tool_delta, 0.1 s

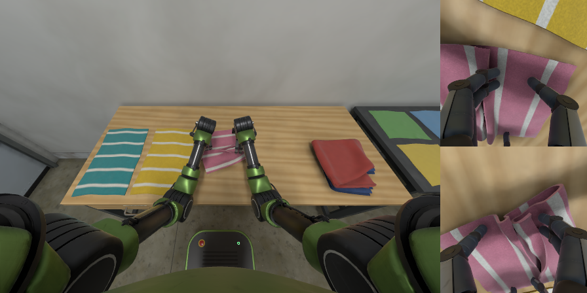R 109 711 513, -1 100 -8, -11 -8 -99, 87, tips 0 -54 145, 12 48 147, -12 51 146. L -77 704 522, 1 100 0, -24 0 97, 45, tips 0 32 145, 12 -31 147, -12 -30 146. Base. Head 0 54. Camera 1534, 0 81 58, 100 0 0

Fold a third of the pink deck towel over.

R502505501500500498511t500496500i500509500m500506500 L500500500500500500501t500501500i500499500m500500500 B500500500 E499500
